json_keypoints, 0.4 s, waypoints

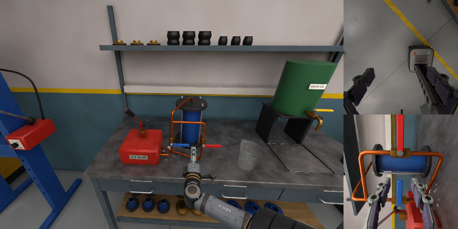R 469 -520 1028, 65 -76 0, 0 0 -100, 46. L 402 336 1176, 0 0 -100, 0 -100 0, 106. Camera 121 -61 1556, 66 -59 -46, -66 -75 0
{"right": {"points": [391.0, -429.3, 1028.5, 469.5, -520.3, 1060.8, 469.2, -520.2, 995.1]}, "left": {"points": [401.9, 336.3, 1295.8, 401.8, 273.5, 1175.7, 401.7, 399.5, 1175.9]}}

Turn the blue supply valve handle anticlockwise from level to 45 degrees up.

{"right": {"points": [416.2, -412.2, 1030.5, 501.4, -496.9, 1062.8, 500.9, -496.9, 997.1]}, "left": {"points": [402.2, 337.1, 1295.2, 402.2, 274.2, 1175.2, 402.2, 400.2, 1175.3]}}
